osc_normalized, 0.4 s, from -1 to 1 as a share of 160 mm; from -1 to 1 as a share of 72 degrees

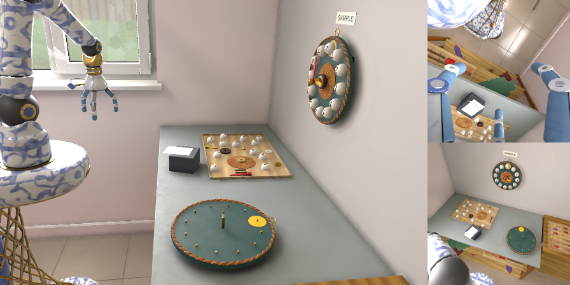R 223 300 261, 0 0 -100, 0 100 0, 126, tips 0 -71 147, 62 35 147, -62 35 147. Base. Camera 520 -1008 660, 12 92 -38, 99 -12 3

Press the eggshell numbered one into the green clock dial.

[0.522, -0.185, -0.198, 0.000, 0.000, 0.000, -0.39, 0.000, 0.056, -0.001, -0.081, -0.047, -0.001, 0.081, -0.047, -0.001, 0.000, 0.000, 0.000]
